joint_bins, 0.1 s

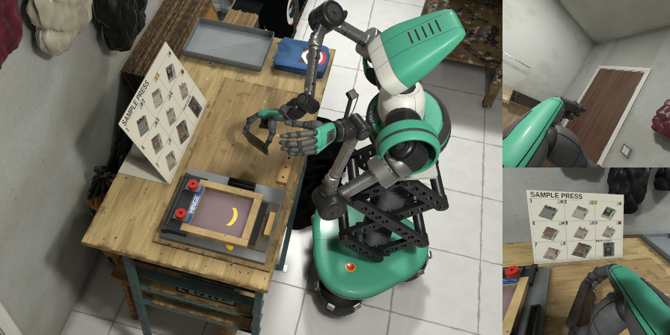R joints 133 8 -112 103 73 -76 151, 521 89 153, 35 39 -85, 74 -67 0, 74, tips 15 5 125, 24 93 125, 6 94 125, -10 43 56, -22 42 51. L joints 57 14 8 144 -11 -93 67, 451 326 457, 99 -12 -9, -15 -89 -44, 96, tips 15 12 123, 21 -106 124, 4 -106 125, -13 -107 122, -28 -104 102. Torso joints 222. Base. Camera 571 1400 1640, -2 -62 -78, -100 -2 4

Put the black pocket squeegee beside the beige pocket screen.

120 131 132 126 114 136 124 157 128 128 128 128 128 128 128 128 128 128 128 128 128 128 128 128 128 128 128 128 128 128 255 128 128 128 128 128 128 128 128 128 128 128 128 128 128 128 128 128 128 128
